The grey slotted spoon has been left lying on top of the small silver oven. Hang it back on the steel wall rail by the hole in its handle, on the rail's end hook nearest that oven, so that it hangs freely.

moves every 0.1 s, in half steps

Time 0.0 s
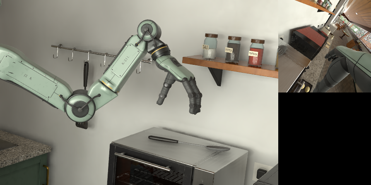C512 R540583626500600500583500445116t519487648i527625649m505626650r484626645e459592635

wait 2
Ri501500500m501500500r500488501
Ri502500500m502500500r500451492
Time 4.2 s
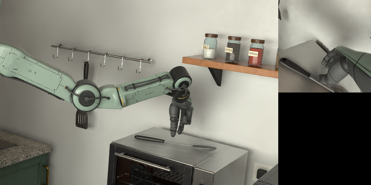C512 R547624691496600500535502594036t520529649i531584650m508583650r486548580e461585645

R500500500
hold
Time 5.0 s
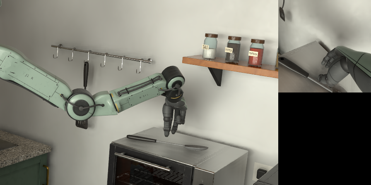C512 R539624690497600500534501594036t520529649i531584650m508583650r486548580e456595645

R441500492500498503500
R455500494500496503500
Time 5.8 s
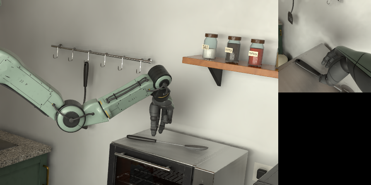C512 R528624689496600500533501594036t520529649i531584650m508583650r486548580e449604644

R486510498
R475520496500502500500
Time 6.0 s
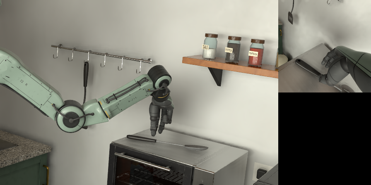C512 R527625689496600500533501594036t520529649i531584650m508583650r486548580e449605644

R480530497
R492532499
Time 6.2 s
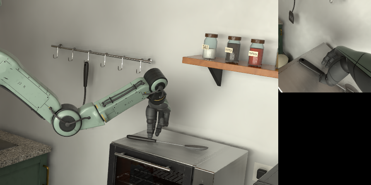C512 R524628688496600500534501594036t520529649i531584650m508583650r486548580e446608643

R497528500
R500516500
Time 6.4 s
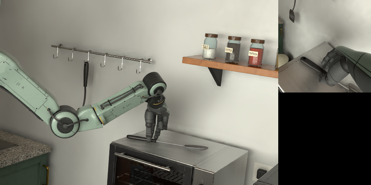C512 R524631688496600500534501594036t520529649i531584650m508583650r486548580e445610643

R500508500
R500502500
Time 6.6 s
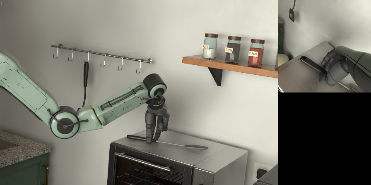C512 R524632688496600500534501594036t520529649i531584650m508583650r486548580e444610643

hold
hold
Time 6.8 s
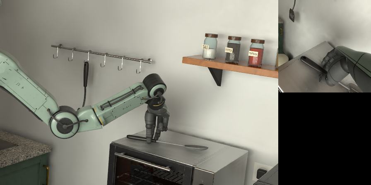C512 R524632688496600500534501594036t520529649i531584650m508583650r486548580e444610643

R500502500m501501500
R500506500
hold
R499506498
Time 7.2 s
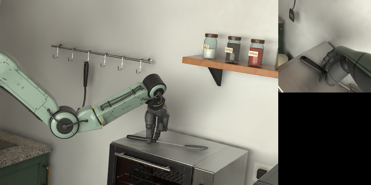C512 R524632688496600500534501594036t520529649i531584650m509583649r486548580e444610643

R499508498t500503500i500495500m500497501
Rt500505500i500494500m500496501
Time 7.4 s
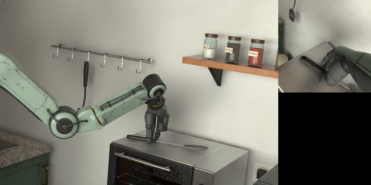C512 R524632688496600501534501594036t520529649i531584650m509583649r486548580e444610643

Rm500496500
R499508498t500504500i500493499m500495500
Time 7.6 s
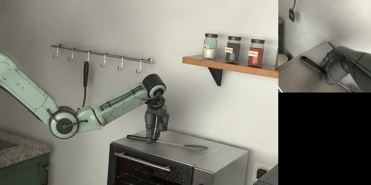C512 R524632688497600501534501594028t520533649i531579650m509580650r486548580e444610643

Rt500504500i500494500m500495500
Rt500504500i500494500
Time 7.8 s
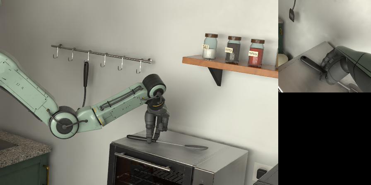C512 R524632688496600500534501594024t520534649i531575650m509577649r486548580e444610643

Rt500504500i500495500m500496500
R500510500t500504500i500494500m500496500
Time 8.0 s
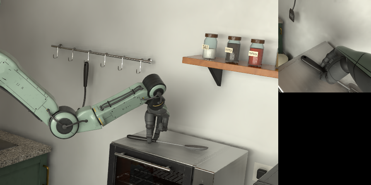C512 R524632688496600501534501594020t520536649i531573650m509575650r486548580e444610643

Rt500499500i500499500m500495501
Rm500496500
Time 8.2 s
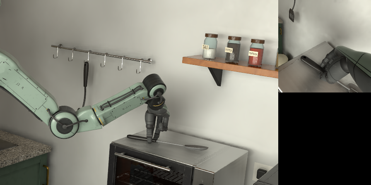C512 R524632688496600501534501594018t520535649i531572651m509572650r486548580e444610643

Ri500500499m500495500
Rt500503499i500497499m500499500
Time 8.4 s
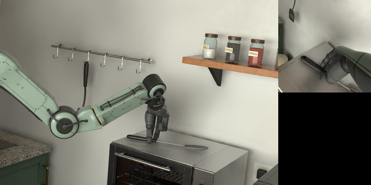C512 R524632688496600501534501594018t520534649i531572650m509571650r486548580e444610643

Rt501513497i499492498m499496498r500500498
Rt502524493i498488496m499492496r500500496
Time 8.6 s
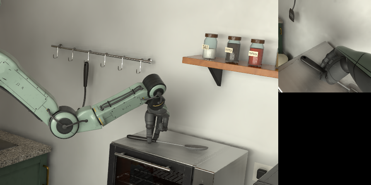C512 R524632688496600500534501594017t520535649i531571650m508570649r486548580e444610643

Rt503530490i498486495m499488495
R499510498r500500496
